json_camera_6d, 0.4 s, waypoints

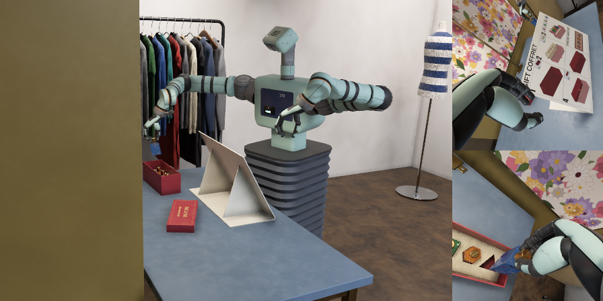R -324 -50 2028, 15 92 36, -97 20 -12, 11, tips 12 29 104, 17 53 105, 4 52 104. L 216 -57 1564, -3 96 28, 93 12 -34, 23, tips 12 -22 104, 17 -58 105, 4 -57 105. Base. Camera 707, 3 -96 -27
{"right": {"position": [-0.324, -0.050, 2.028], "rotation": [0.181, 0.332, -0.925, -0.972, 0.201, -0.118], "gripper": 0.011, "thumb": [0.012, 0.029, 0.104], "index": [0.017, 0.053, 0.105], "middle": [0.004, 0.052, 0.104]}, "left": {"position": [0.216, -0.057, 1.564], "rotation": [0.360, -0.248, 0.899, 0.933, 0.124, -0.339], "gripper": 0.023, "thumb": [0.012, -0.022, 0.104], "index": [0.017, -0.058, 0.105], "middle": [0.004, -0.057, 0.105]}, "base": [0.000, 0.000, 0.000]}

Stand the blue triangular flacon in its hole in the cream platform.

{"right": {"position": [-0.330, -0.028, 2.043], "rotation": [0.103, 0.350, -0.931, -0.983, 0.181, -0.041], "gripper": 0.000, "thumb": [0.014, 0.041, 0.100], "index": [0.017, 0.043, 0.102], "middle": [0.004, 0.049, 0.103]}, "left": {"position": [0.216, -0.057, 1.564], "rotation": [0.360, -0.248, 0.899, 0.933, 0.124, -0.339], "gripper": 0.023, "thumb": [0.011, -0.023, 0.104], "index": [0.017, -0.058, 0.105], "middle": [0.004, -0.057, 0.105]}, "base": [0.000, 0.000, 0.001]}
